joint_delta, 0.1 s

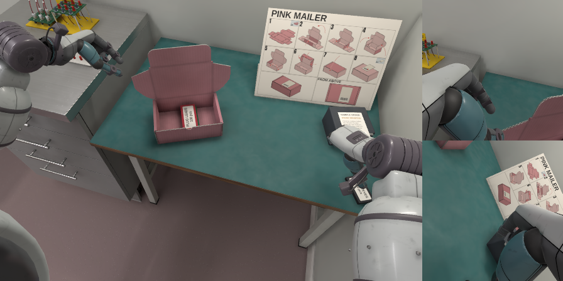R joints -5 52 22 103 58 -57 -39, 544 -645 120, 18 -34 -92, 87 49 -1, 84, tips 21 -13 152, 21 128 153, 9 55 93. L joints 29 15 -21 122 14 -80 66, 661 33 227, 23 -58 -78, -93 -37 0, 17, tips 22 -32 153, 23 -84 155, 9 -54 93. Torso joints 549. Base. Camera 103 -372 740, 56 12 -82, 21 -98 0

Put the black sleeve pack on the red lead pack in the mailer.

R489484519471464524518499t500501500m500499499 L500500500499499500500499t500500500i500500500m500500500
